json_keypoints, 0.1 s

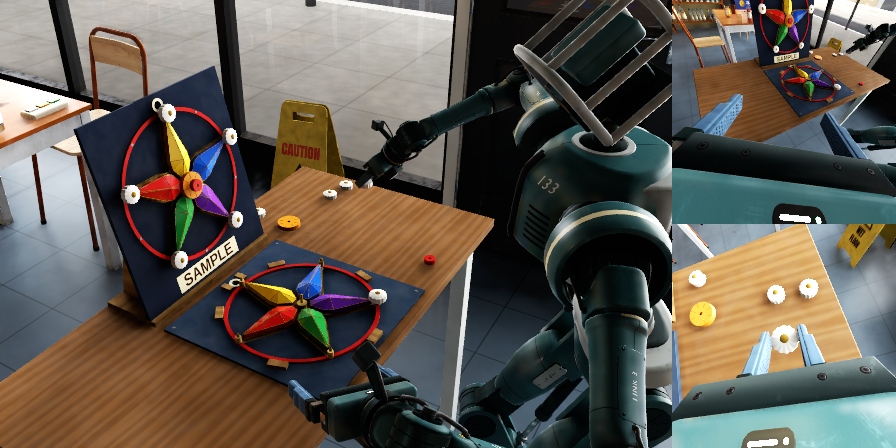R 457 -527 87, 55 -34 -76, -53 -85 1, 37. L 437 421 289, 50 -79 -36, -87 -48 -13, 110. Base. Camera 361 1120 975, 9 -84 -53, -100 -10 -1
{"right": {"points": [391.1, -486.0, 178.2, 471.6, -503.2, 86.4, 441.8, -551.4, 86.8]}, "left": {"points": [377.8, 516.1, 331.9, 381.0, 389.5, 281.1, 493.5, 452.5, 297.4]}, "base": [0.0, 0.0, 0.000]}

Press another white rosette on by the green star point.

{"right": {"points": [387.6, -434.3, 177.3, 467.3, -445.8, 85.2, 446.8, -489.0, 85.3]}, "left": {"points": [377.7, 516.1, 332.0, 380.9, 389.5, 281.2, 493.4, 452.4, 297.6]}, "base": [0.1, -0.1, 0.000]}
